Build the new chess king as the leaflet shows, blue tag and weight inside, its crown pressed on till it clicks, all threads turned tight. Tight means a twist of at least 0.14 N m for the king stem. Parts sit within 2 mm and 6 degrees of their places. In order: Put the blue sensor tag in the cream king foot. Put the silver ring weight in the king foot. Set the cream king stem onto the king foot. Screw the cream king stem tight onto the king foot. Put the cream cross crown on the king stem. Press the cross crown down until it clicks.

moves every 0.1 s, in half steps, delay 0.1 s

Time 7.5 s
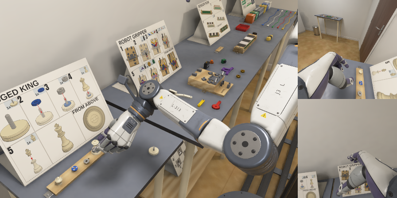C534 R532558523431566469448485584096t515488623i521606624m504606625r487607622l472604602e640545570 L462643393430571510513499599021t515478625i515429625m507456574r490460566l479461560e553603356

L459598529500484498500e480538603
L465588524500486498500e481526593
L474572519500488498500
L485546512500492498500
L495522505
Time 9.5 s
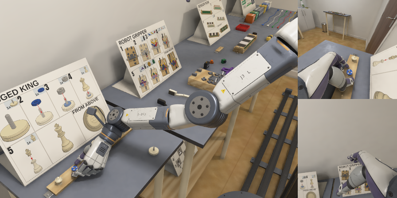C534 R532558523431566469448485584096t515488623i521606624m504606625r487607622l472604602e640545570 L441675398430572500499499600021t515478625i515429625m507456574r490460566l479461560e541605392

hold
Lt500496500i500504500
L500502500t500493498i501506498m500500499r500500499l500500499
Lt500490497i501509497m500500497r500500497l500500497
Lt500492498i501506499
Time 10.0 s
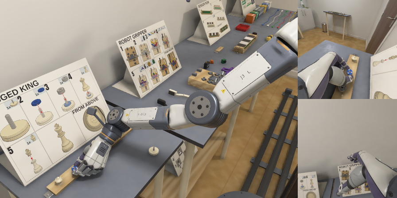C534 R532558523431566469448485584096t515488623i521606624m504606625r487607622l472604602e640545570 L441675398430572500499499600007t516469624i515438625m507456573r490460565l479461559e541605392

Li501505499m500500497r500500497l500500497
Lm500500497r500500497l500500498
L500496500t500494498m500500497l500500498
L500490500m500500497r500500497l500499498
L500480500
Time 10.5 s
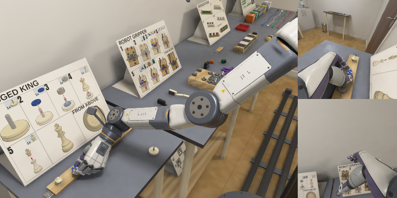C534 R532558523431566469448485584096t515488623i521606624m504606625r487607622l472604602e640545570 L441674399431572500499499600007t515468624i516437625m507456568r491460561l479460555e541605391

L500472500t500495499i500506498m500500497r499499498l500499498
L517472504500504500500
L548482513500512500500
L579492519500518500500t501493498r500498499e551524418
L597498523500522500500t501491498i501507498m500499499l500500499
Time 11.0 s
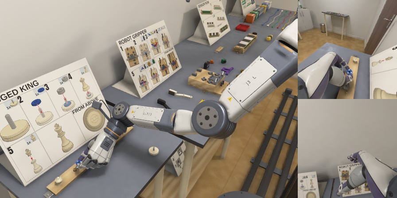C534 R532558523431566469448485584096t515488623i521606624m504606625r487607622l472604602e640545570 L450669401431572504506499600007t515469624i515438625m507456565r490459558l478459553e548609379

L604500526500524500500t501490498i501509498m500499498r500499498l500499499
L606504530500526500500t501489497i501510497r500499498l500499498e573524437
L604502530500526500500t501488496i502512496e574522447
L604502530500524500500t501487496i502514495e581524456
L602500528500524502500e574514459
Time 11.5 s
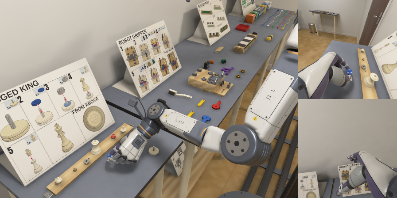C534 R532558523431566469448485584096t515488623i521606624m504606625r487607622l472604602e640545570 L476669409434572519526500596007t515468624i515438625m507455563r490457556l478458551e565614363

L602502528500524502500t502487496i502513496e564504458
L600502529500524500500m499500499e551496456
L598502529500524500500e558500465
L583502524500520500500e562504477
L565502519500516500500e550502482
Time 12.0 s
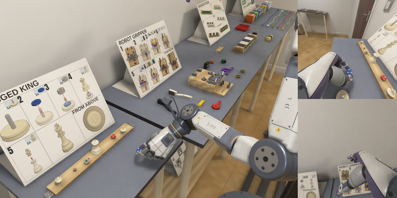C534 R532557523431566469448485584096t515488623i521606624m504606625r487607622l472604602e640545570 L500669416438572531545500589007t516468624i515438625m506455563r490457556l478458551e581614355

L540500511500510500500t500491498i501509498
L519500504t500495499i501505499
Lm500500501r500500501l501500501
Li501506498m500500502
Ll501501501
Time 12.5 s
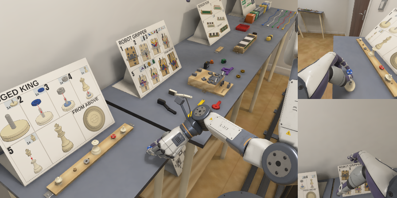C534 R532558523431566469448485584096t515488623i521606624m504606625r487607622l472604602e640545570 L506669417440572534549500587007t515469624i516437625m506455563r490457557l478458552e584614353

L500500502
L508502513
L515504524
L520504530
L519504528
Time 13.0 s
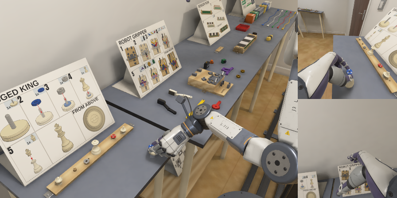C534 R532558523431566469448485584096t515488623i521606624m504606625r487607622l472604602e640545570 L508669421440572534549500587007t515469624i515437625m506455564r490457557l479459552e585616356

L512506517
L505508507
L500506500
L500506500
L500506500
